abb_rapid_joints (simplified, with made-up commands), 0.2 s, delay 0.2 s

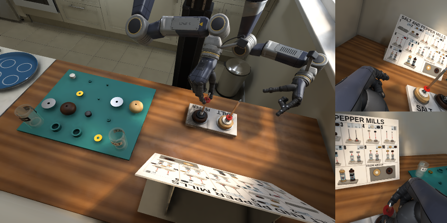R joints -11 52 -66 83 3 -96 117, 504 125 993, 27 38 -89, 81 -58 0, 9, tips 16 29 124, 15 63 125, 6 43 67, -10 42 59, -21 40 54. L joints 79 15 -18 84 71 -93 -11, 403 391 950, 30 -81 -50, -94 -34 0, 72, tips 15 12 123, 15 -106 124, 6 -44 74, -10 -40 66, -22 -39 59. Torso joints 652. Base. Camera 928 48 1463, -57 -8 -82, -24 97 7
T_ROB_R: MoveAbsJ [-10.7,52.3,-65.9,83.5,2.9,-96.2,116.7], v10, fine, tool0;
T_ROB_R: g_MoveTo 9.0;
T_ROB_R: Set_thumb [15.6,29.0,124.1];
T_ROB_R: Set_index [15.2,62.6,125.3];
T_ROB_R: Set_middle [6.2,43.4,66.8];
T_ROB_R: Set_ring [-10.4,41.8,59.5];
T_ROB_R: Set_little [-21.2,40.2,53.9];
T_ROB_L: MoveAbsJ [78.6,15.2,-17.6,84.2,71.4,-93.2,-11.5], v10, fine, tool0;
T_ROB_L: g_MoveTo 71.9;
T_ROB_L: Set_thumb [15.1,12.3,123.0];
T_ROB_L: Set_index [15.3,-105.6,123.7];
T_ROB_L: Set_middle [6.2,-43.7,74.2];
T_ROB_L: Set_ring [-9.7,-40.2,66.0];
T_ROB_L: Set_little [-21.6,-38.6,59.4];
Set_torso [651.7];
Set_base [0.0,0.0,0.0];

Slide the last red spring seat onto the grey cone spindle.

T_ROB_R: MoveAbsJ [-9.6,47.0,-70.5,78.2,-1.0,-88.1,121.2], v150, fine, tool0;
T_ROB_R: g_MoveTo 0.0;
T_ROB_R: Set_thumb [15.7,33.3,123.1];
T_ROB_R: Set_index [15.7,58.2,124.2];
T_ROB_R: Set_middle [6.2,43.5,67.2];
T_ROB_R: Set_ring [-10.5,42.0,59.0];
T_ROB_R: Set_little [-21.2,40.6,53.5];
T_ROB_L: MoveAbsJ [78.6,15.1,-17.6,84.0,71.4,-93.1,-11.7], v10, fine, tool0;
T_ROB_L: g_MoveTo 71.8;
T_ROB_L: Set_thumb [15.1,12.0,123.1];
T_ROB_L: Set_index [15.4,-105.7,124.1];
T_ROB_L: Set_middle [6.0,-43.3,74.7];
T_ROB_L: Set_ring [-9.8,-40.2,65.9];
T_ROB_L: Set_little [-21.4,-38.6,60.0];
Set_torso [653.0];
